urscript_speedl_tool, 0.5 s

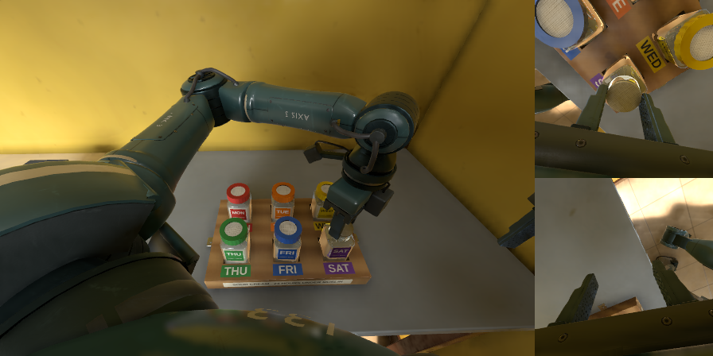R 368 275 129, 0 100 -1, -22 0 -97, 70. L 145 317 229, 0 100 1, 75 -1 67, 41. Base. Head 40 41. Camera 443, 0 66 75, 100 0 0

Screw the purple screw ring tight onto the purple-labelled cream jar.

speedl(in_tool([0.000, 0.000, 0.000, 0.00, 0.00, 0.00]), a=5) # right
rq_move(93) # right
speedl(in_tool([0.004, 0.001, -0.007, 0.00, 0.00, -0.01]), a=5) # left
rq_move(117) # left
set_base([0.000, 0.000, 0.000])
set_head([0.00, 0.00])
